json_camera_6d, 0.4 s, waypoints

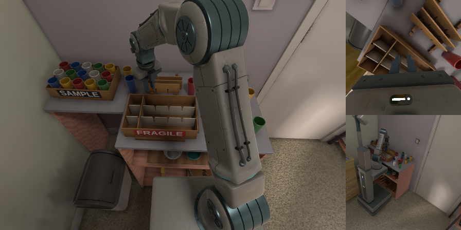R -103 -122 757, 0 58 82, 74 -55 39, 19. Base. Head 0 54. Camera 685, 0 -58 -81
{"arm": {"position": [-0.103, -0.122, 0.757], "rotation": [-0.674, -0.603, 0.427, 0.739, -0.549, 0.391], "gripper": 0.019}, "base": [0.000, 0.000, 0.000], "head": [0.000, 0.950]}

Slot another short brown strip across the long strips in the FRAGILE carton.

{"arm": {"position": [-0.067, -0.178, 0.799], "rotation": [-0.963, -0.223, 0.152, 0.270, -0.787, 0.555], "gripper": 0.019}, "base": [0.000, 0.000, 0.000], "head": [0.000, 0.950]}
